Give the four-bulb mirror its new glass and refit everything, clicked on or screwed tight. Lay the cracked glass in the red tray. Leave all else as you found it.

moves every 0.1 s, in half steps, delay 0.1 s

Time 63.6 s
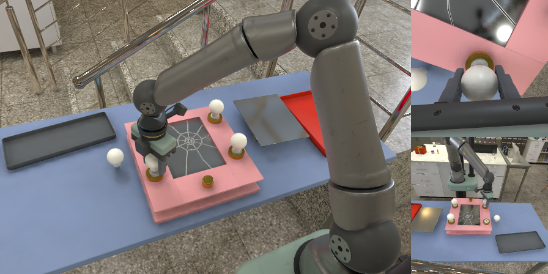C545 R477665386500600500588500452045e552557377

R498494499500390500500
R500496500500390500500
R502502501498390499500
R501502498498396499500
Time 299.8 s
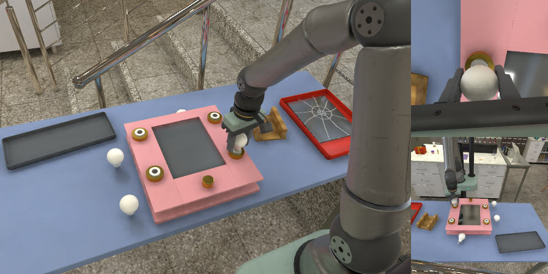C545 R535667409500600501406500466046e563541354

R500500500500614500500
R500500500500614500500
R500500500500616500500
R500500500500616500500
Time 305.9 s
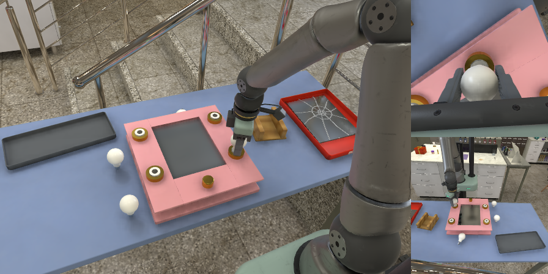C545 R535667409499600500466500406046e568541358

R499500502500616500500
R499500502502616501500
R499500502502614501500
R500500500500614500500
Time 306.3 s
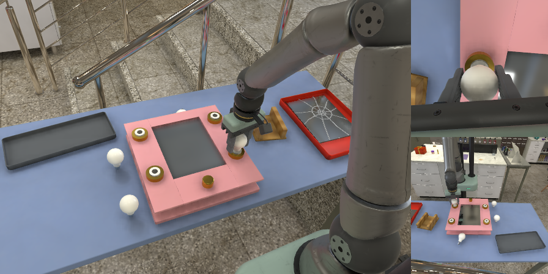C545 R535667409500600501406500466046e563541355

R500500500500616500500
R500500500500616500500
R500500500500614500500
R500500500500616500500
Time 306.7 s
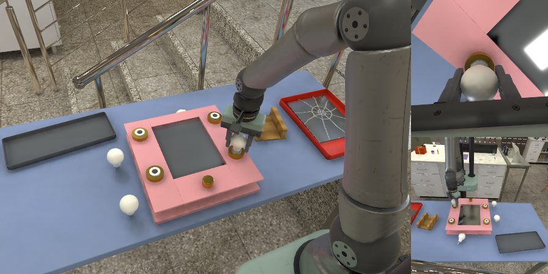C545 R535668409501600501409500541046e559541353

R500500500500616500500
R500500500500616500500
R500500500502616501500
R500500500502614501500
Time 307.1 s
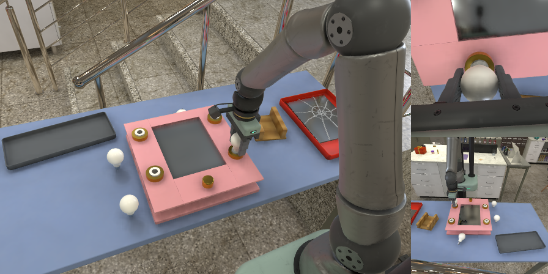C545 R535668409501600500484500599046e553542351

R500500500500610500500
R500500500500584500500
R500500500502552501514
R500500500500524500500
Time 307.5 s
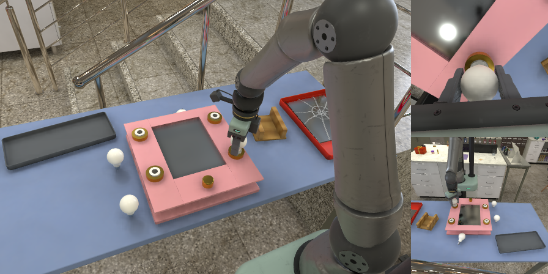C545 R535668409501600500546500589052e549543349

R500500500500508500500
hold
R500500500500492500500
R500500500500450500500
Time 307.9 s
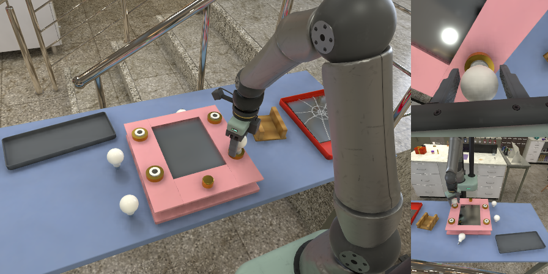C545 R535668409501600500549500587060e548543349

R500500500500406500500
R502500501500388500500
R500500500500386500500
R500500500500384500500
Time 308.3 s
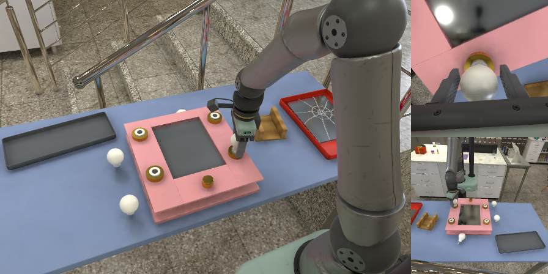C545 R535668409501600501482500598060e552542350

R500500500500384500500
R500500500500386500500
R500500500500384500500
R500500500500384500500
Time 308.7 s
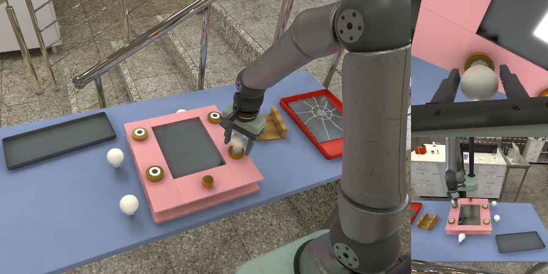C545 R535668409500600501413500549060e557541353

R499500502500384500500
R500500500500384500500
R500500500500386500500
R500500500500386500500
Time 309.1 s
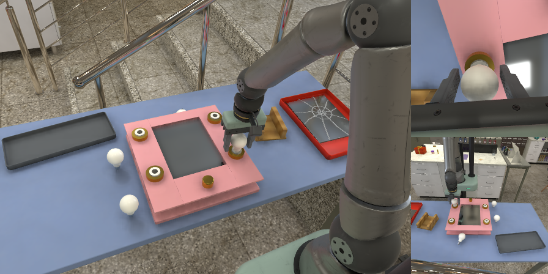C545 R535668409499600501407500464060e562541355

R500500500500384500500
R500500500500384500500
R500500500501384498500
R500500500501384498500
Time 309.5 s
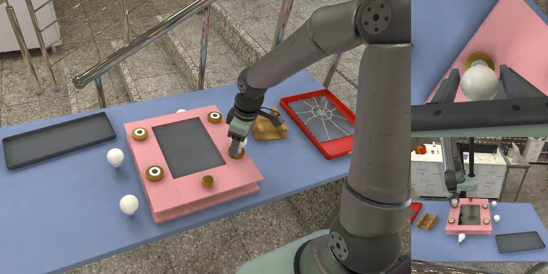C545 R535668409499600500478500402060e568542358

R500500500500384500500
R500500500500386500500
R500500500500386500500
R501500498500384500500
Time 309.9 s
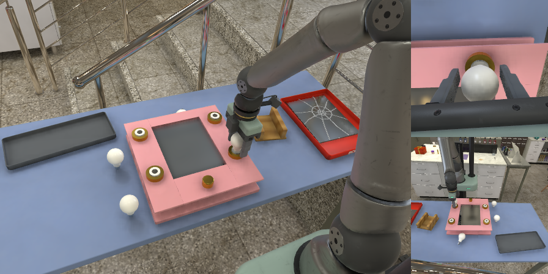C545 R535668409499600500552500415060e572542360

R500500500500384500500
R500500500500386500500
R500500500500386500500
R500500500500384500500
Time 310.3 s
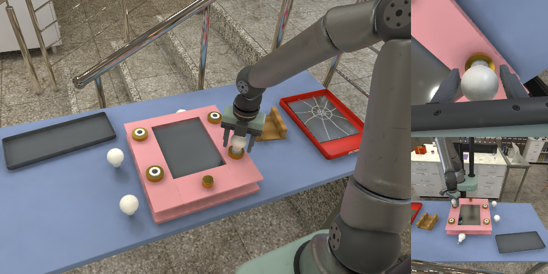C545 R535668409500600499600500497060e579544364

R500500500500390500500
R500502500500416500500
R500500500500448500484
R501500498500476500500
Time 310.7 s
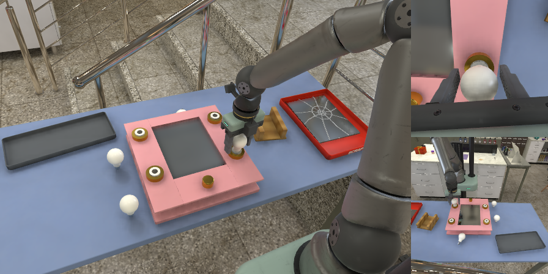C545 R535668409500600500584500554057e583546367

R500500500500492500500
hold
R500500500500502500497
hold
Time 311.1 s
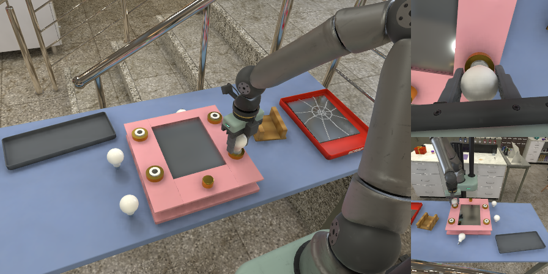C545 R535668409500600500580500560046e584546368

hold
R500500500500548500500
R501500498500596500500
R501500498500612500500
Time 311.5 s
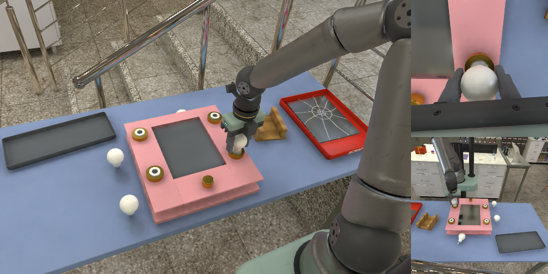C545 R535668409500600500596500528046e581545366

R500500500500614500500
R500500500500614500500
R500500500500614500500
R498500499500614500500
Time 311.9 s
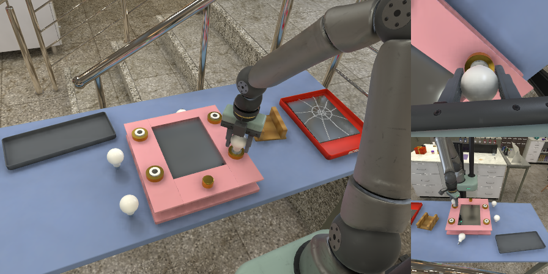C545 R535668409500600499589500455046e577543363

R498500499500614500500
R498500499500614500500
R498500499500614500500
R498500499500614500500
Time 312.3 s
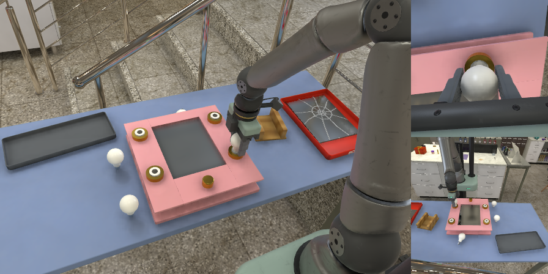C545 R535668409499600500512500401046e570542359

R497500501500614500500
R499500502502614501500
R499500502502614501500
R499500502500612500500
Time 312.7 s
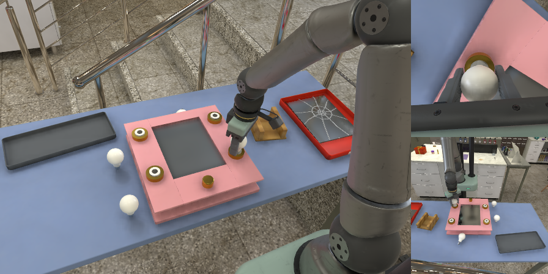C545 R535668409499600501432500427046e565541357

R499500502500612500500
R499500502502614501500
R499500502502614501500
R499500502500614500500
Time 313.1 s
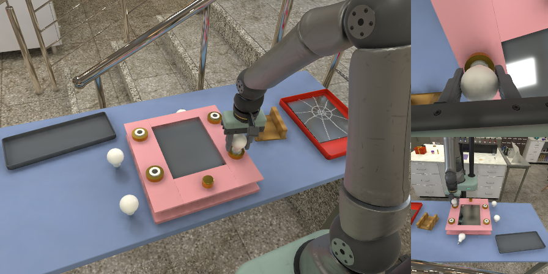C545 R535668409500600501400500493046e561541355

R499500502500614500500
R499500502500614500500
R499500502500606500500
R502500501500566500500
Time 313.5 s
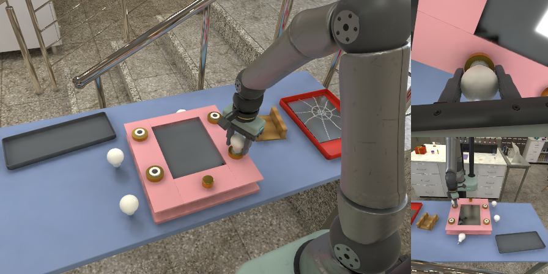C545 R535668409501600501429500571046e556542353

R502500501500524500500
hold
hold
R500500500500548500500
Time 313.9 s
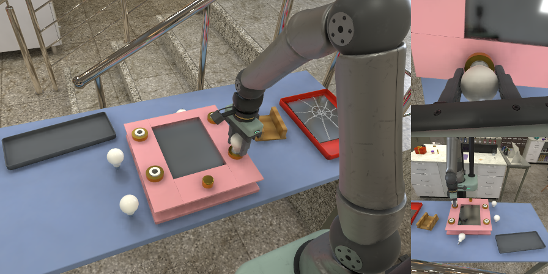C545 R535668409501600501445500583046e554542352

R502500501500588500500
R500500500500566500500
hold
R500500500500508500500
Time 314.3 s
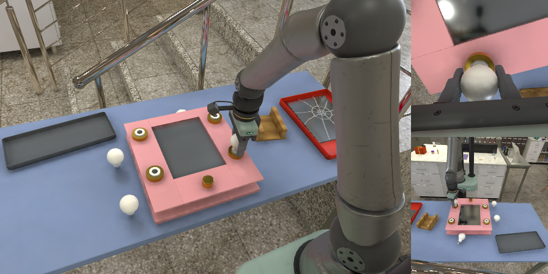C545 R535668409501600500483500598046e552542351

hold
R500500500500510500500
R500500500500532500500
R500500500500552500500
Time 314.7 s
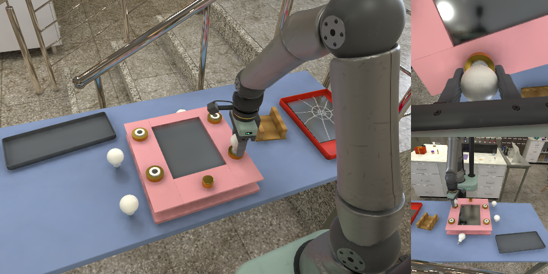C545 R535668409501600500491500600047e551542351

R500500500500540500500
R500500500502520501500
hold
R500500500500506500500
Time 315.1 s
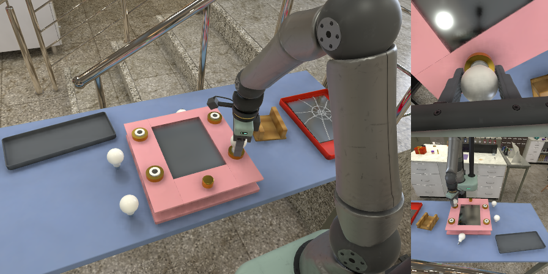C545 R535668409501600500507500600046e550543350

hold
hold
R500500500500504500518
hold
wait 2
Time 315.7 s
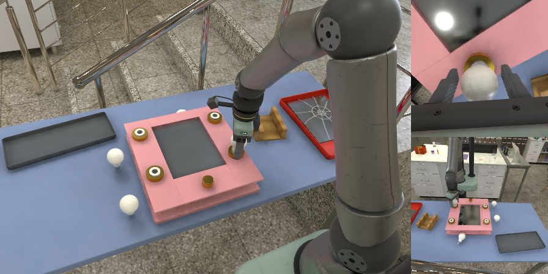C545 R535668409501600500508500600064e550543350

R500496500
R500476500
R500454500
R503440499
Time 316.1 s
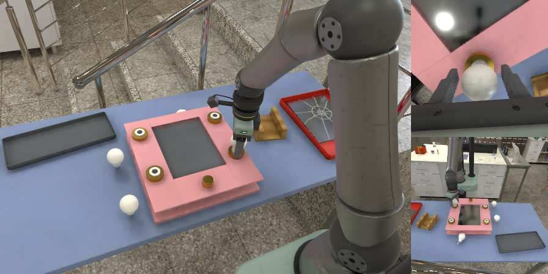C545 R535665409501600500509500600064e553541347

R498438504500498500500
R482446523500490500500
R463458545500476500500
R447478564500454500500
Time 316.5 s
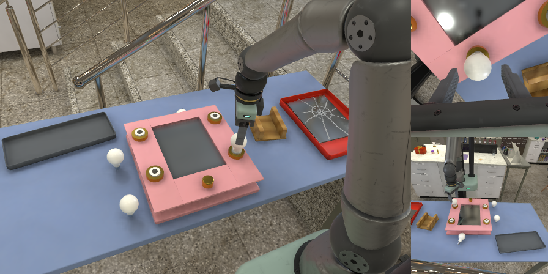C545 R532652412501600501503499600064e555539345

R437494575500434500497
R432500582500426500500
R432500584500424500500
R432500582500424500500
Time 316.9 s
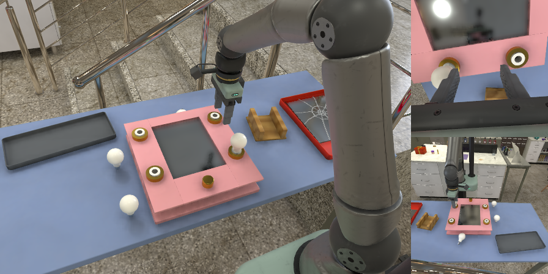C545 R518650429501600500456500590061e546547358

R432502582500424500500
R432502582501424503500
R433506580501424503500
R437526575500424500497
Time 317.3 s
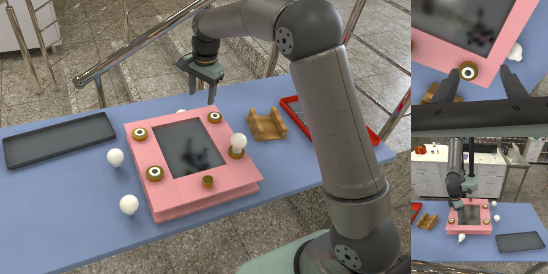C545 R504650447500600500414500550061e540560373

R443548567500424500497
R460572548501432503500
R477582529502444501500
R488572512502466501500
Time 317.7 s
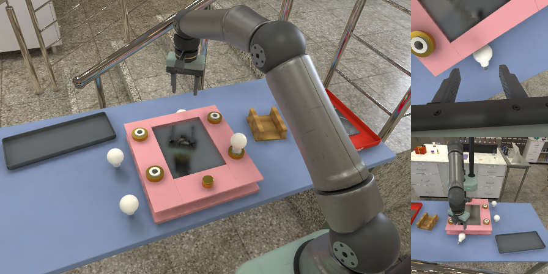C545 R493663459500600500400500499058e536576386

R496552505502486501500
R502526501
R500508500500500500500
R500500500
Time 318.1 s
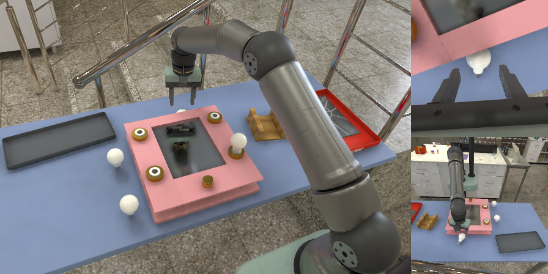C545 R492672461500600500401500488058e535580388

hold
R500502500
R503516499500508500500
R503534497500512500500
R503542499500510500500
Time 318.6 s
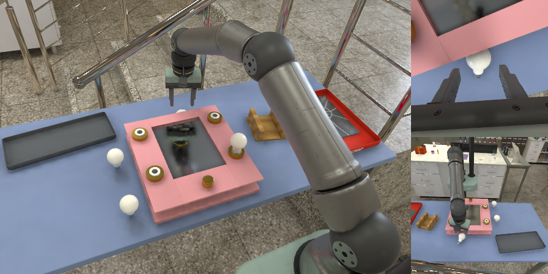C545 R492673460500600500400500490058e535580388

R500542500
R500542500
R500540500
R500540500
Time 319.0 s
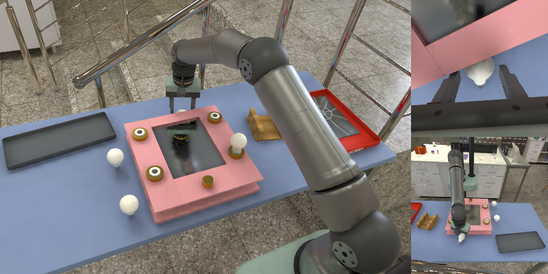C545 R493684460500600500400500495058e533585391

R500536500
R500522500
hold
hold
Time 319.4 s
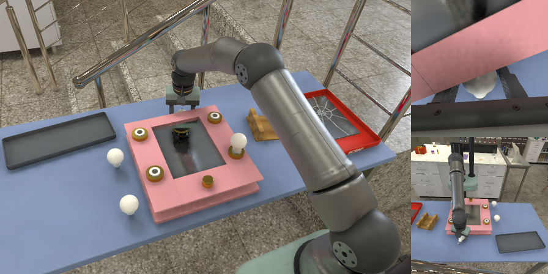C545 R493690460500600500400500495058e533588392

R500498500500500500486
hold
hold
hold
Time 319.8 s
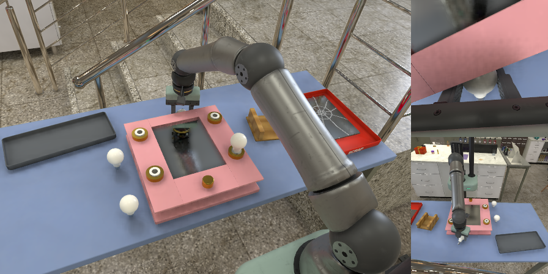C545 R493690460500600500400500495046e533588392

hold
R500500500500500500497
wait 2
R500476500
R500452500
R500438500
R500440500
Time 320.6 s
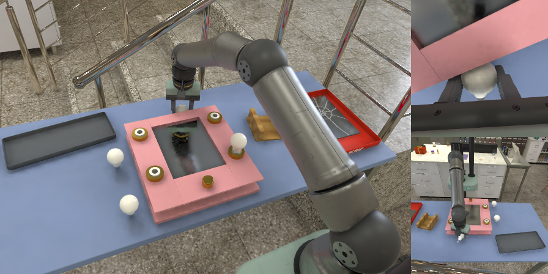C545 R493683460500600500400500495046e533585390

R500438500500498500500
R505436498500492500500
R528438497498468499500
R553446494498438499500
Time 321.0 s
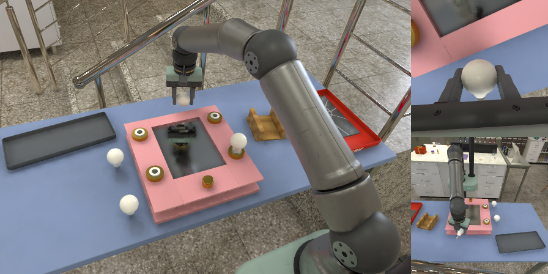C545 R494669460500600500401500489046e536578387

R575466493500416500500
R587486489500404500500
R592498489500398500500
R592500489500398500500
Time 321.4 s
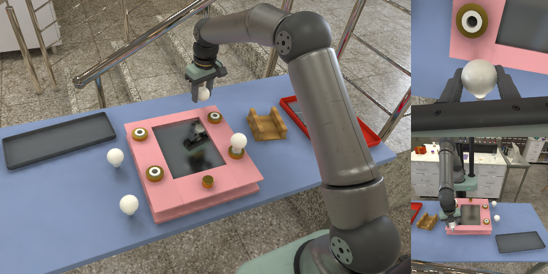C545 R511663458500600500428500431046e548568386

R590500488498398499500
R589500490498398499500
R591504491500400500500
R585512489500408500500
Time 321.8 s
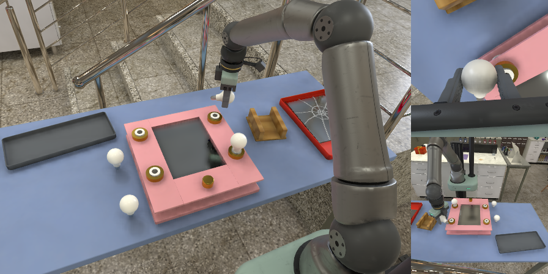C545 R530663456500600500497500400046e564561385

R560528493500436500500
R529546497498466499500
R511552500498486499500
R503550499
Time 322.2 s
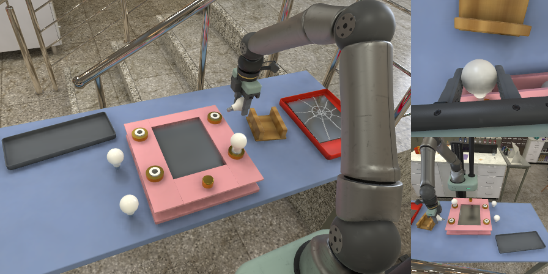C545 R542672455500600499538499407046e575562388

R501546498
R498540499
R500524500
hold
